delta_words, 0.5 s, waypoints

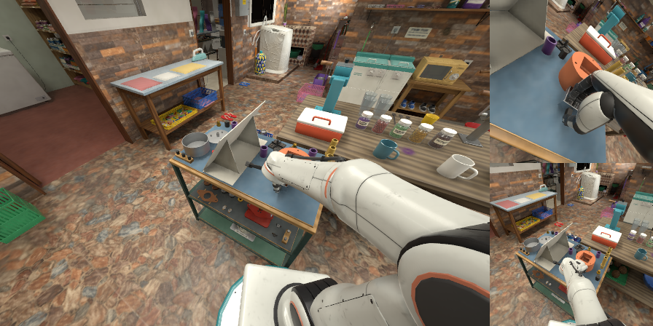R 161 613 462, 3 100 -1, 51 -1 86, 20, tips 21 46 176, 34 87 178, 9 87 178, -14 61 80, -31 59 72. Base. Camera 666, 0 70 71, 100 0 0

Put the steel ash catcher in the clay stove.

R up 1 tipaway 0 open 9t500495500i500505500m500505500r500500501l501500501
